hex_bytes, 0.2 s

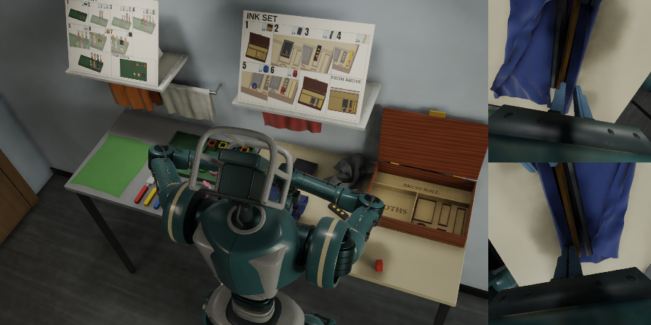R -53 1481 1043, -1 100 0, 37 0 93, 2. L -178 1480 1088, 0 100 -1, -37 -1 -93, 16. Base. Camera 1512, -11 75 65, 99 15 0

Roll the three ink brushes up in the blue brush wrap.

800800800800800800FF98067DA7F4800800800E7D800800800
